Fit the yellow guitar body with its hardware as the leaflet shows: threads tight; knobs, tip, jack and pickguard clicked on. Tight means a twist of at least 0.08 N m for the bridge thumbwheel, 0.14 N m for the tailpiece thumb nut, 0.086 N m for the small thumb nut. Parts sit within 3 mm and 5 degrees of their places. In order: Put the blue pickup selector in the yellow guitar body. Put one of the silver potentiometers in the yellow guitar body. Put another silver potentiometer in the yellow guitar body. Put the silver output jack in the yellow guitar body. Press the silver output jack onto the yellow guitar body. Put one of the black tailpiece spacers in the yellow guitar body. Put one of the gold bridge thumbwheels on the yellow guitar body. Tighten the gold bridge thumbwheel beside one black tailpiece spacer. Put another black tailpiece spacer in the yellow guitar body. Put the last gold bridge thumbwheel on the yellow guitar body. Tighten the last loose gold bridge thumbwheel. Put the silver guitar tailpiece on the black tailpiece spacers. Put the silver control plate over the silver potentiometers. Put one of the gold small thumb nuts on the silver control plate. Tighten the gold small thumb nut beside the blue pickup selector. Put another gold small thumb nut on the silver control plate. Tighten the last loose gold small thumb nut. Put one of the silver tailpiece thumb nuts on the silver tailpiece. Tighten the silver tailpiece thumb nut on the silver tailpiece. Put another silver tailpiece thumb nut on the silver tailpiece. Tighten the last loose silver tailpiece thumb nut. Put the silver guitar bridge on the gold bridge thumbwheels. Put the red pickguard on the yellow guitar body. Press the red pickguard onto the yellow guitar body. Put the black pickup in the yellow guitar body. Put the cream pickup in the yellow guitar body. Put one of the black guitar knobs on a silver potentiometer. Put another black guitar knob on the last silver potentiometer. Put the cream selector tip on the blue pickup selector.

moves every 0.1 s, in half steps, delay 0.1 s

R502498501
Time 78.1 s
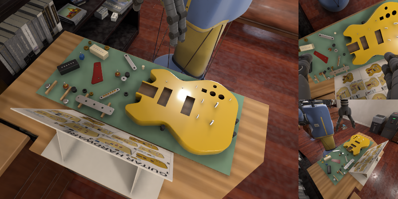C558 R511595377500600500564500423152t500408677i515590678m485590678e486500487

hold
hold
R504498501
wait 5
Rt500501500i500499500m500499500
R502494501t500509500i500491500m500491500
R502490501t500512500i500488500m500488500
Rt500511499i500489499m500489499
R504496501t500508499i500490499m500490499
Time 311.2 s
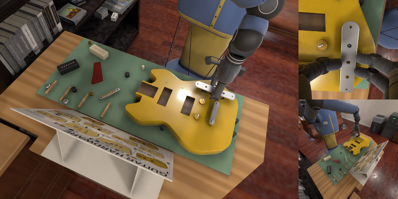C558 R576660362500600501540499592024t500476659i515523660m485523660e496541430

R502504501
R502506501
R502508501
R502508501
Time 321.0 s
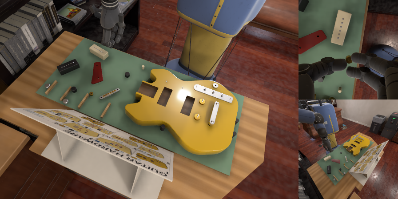C558 R474656417499600502536498593002t500486659i515515661m485507658e435538511

R607498442501496498500e537494407
R608498440e541494406
R605498442500498500500
R605498444500496500500t500505498i500491495
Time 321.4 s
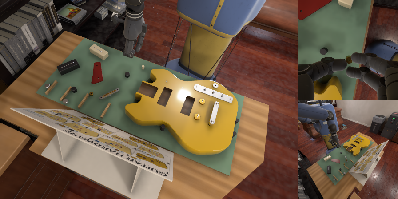C558 R497656405499600504534497594002t500486659i515515661m485507658e444535490

R605498442501496498500e553500410
R605498442501496498500e558500412
R607498442e562502414
R607498442501498498500e564506414
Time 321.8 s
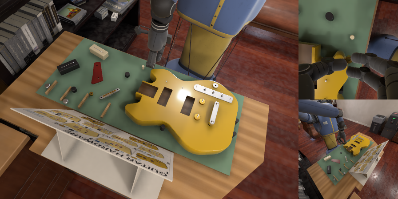C558 R518656392499600505531496595002t500486659i515514661m485507658e456533470

R605496442501498498500e567506418
R605498442500496500500e572508422
R607500442500496500500e576510423
R601502447e574512428
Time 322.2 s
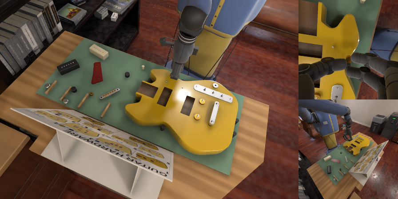C558 R540656380499600506529495595002t500486660i515514661m485507658e472534452

R591504452501498498500e569512437
R568510463e551516452
R542514477498498499500e530518468
R518510491
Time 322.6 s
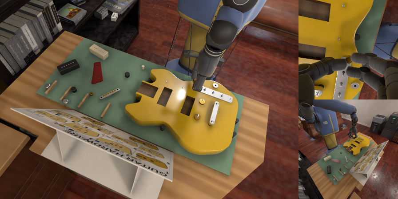C558 R559658370499600507528493596002t500486660i515514661m485507658e487535439

hold
hold
hold
hold
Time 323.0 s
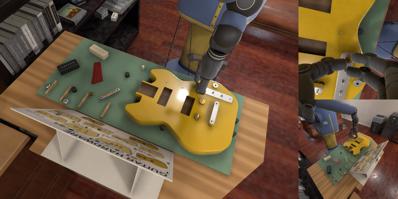C558 R561659368500600506527494596002t500486660i515514661m485507658e489537437

R504500501
hold
hold
hold
R502500501497500501500
